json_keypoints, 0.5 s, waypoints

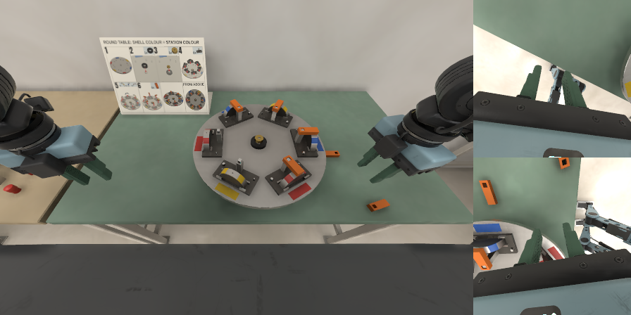R 377 -320 991, -1 0 -100, -98 -19 1, 36. L 351 314 1008, 1 0 -100, 26 -97 1, 36. Base. Head 0 54. Camera 180 1 1314, 59 0 -81, 0 -100 0
{"right": {"points": [377.7, -320.2, 1111.2, 404.5, -315.0, 991.0, 349.7, -325.6, 991.3]}, "left": {"points": [350.0, 313.9, 1128.3, 358.5, 286.6, 1008.5, 344.0, 340.4, 1008.2]}, "base": [0.0, 0.0, 0.000], "head": [-0.001, 0.944]}

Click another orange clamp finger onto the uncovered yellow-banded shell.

{"right": {"points": [378.7, -321.4, 1110.5, 405.3, -316.0, 990.3, 350.6, -326.6, 990.6]}, "left": {"points": [351.0, 312.6, 1128.3, 359.4, 285.5, 1008.4, 344.9, 339.4, 1008.2]}, "base": [-1.9, 4.0, 0.000]}
